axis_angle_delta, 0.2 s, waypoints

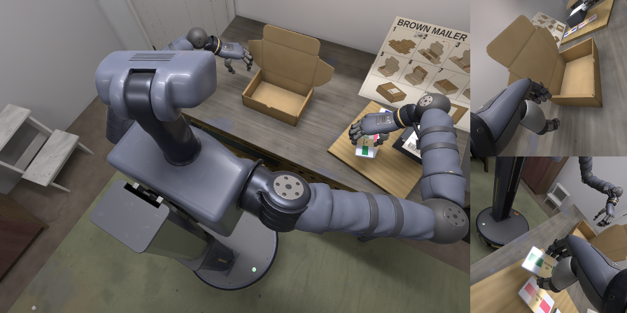R 450 -363 922, -1 0 -100, -30 95 0, 50, tips 15 11 124, 21 76 125, 4 76 125, -13 76 121, -28 90 109. L 561 178 924, 15 -12 -98, -54 82 -18, 47, tips 15 -16 124, 21 -78 125, 4 -78 125, -12 -79 121, -27 -80 109. Base. Camera -80 -258 1722, 32 29 -90, 49 -86 -11

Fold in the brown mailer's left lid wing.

right position: 0.9 3.1 0.0; rotation: 0.00 0.00 -1.00 9.0; gripper: 3.5; thumb: -0.1 2.1 -0.3; index: 0.0 -1.1 -0.2; middle: 0.0 -0.8 -0.2; ring: 0.0 -0.3 0.0; little: 0.0 0.0 0.0
left position: 0.3 1.3 0.4; rotation: -0.09 -0.03 1.00 7.5; gripper: 4.8; thumb: 0.0 0.0 0.0; index: 0.0 0.0 0.0; middle: 0.0 0.0 0.0; ring: 0.0 0.0 0.0; little: 0.0 0.0 0.0
base: 0.0 0.0 0.0
